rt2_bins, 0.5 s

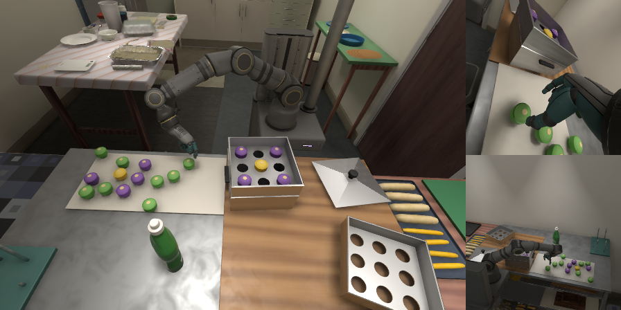R 316 -388 979, -1 1 -100, 61 79 1, 37, tips 13 5 104, 13 73 105, 5 37 62. Base. Camera 864 -237 1554, -69 2 -73, -2 100 4

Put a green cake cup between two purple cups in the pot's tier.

0 127 127 113 127 128 128 137 128 128 128 128 128 128 128 128 128 128 128 128
